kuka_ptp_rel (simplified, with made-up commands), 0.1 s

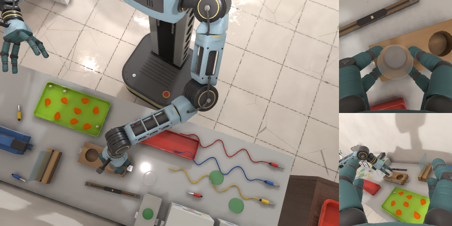R joints -13 38 14 125 -76 46 -124, 479 -202 298, 63 77 -7, 71 -62 -33, 112, tips 19 -66 131, 19 66 131, -19 66 131, -19 -66 131. L joints 45 25 -46 76 -144 76 -63, 619 181 71, 37 -4 -93, -9 -100 0, 38, tips 18 27 131, 19 -27 131, -19 -27 131, -19 26 131. Torso joints 741. Base. Camera 531 361 1136, -17 -9 -98, -52 85 1

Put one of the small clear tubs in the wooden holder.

L: PTP_REL {A1 -0.14, A2 -0.05, A3 -0.11, A4 -0.23, A5 -0.08, A6 -0.34, A7 -0.01}
L: GRIP(23.0)
